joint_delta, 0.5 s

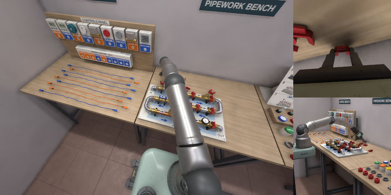R joints -24 74 -14 42 -24 36 62, 850 181 29, 60 -23 -77, 37 93 1, 39. Torso joints 526. Base. Camera 3 170 708, 57 16 -81, 27 -96 0

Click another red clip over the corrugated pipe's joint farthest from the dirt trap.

R519416586521499648246490 B500500500
